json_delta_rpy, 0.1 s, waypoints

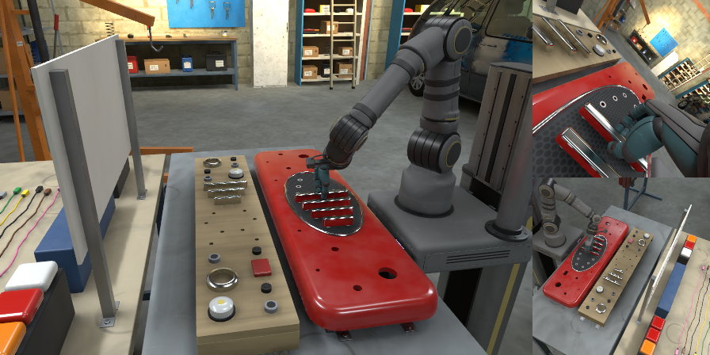R 344 -1 939, 1 -1 -100, 1 -100 1, 17, tips 11 25 104, 15 54 105, 3 54 105. Base. Camera 623 846 1374, -15 -90 -41, -99 16 0

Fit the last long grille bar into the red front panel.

{"arm": {"position": {"x": 9.9, "y": -1.6, "z": 20.0}, "rotation": {"roll": 0.5, "pitch": 0.7, "yaw": -0.1}, "grip": 0.24, "thumb": {"thumb_x": 0.1, "thumb_y": -1.3, "thumb_z": 0.0}, "index": {"index_x": 1.1, "index_y": 0.8, "index_z": 0.0}, "middle": {"middle_x": 0.0, "middle_y": -0.4, "middle_z": 0.0}}, "base": {"forward": 0.7, "left": 0.2, "turn_left": 0.0}}
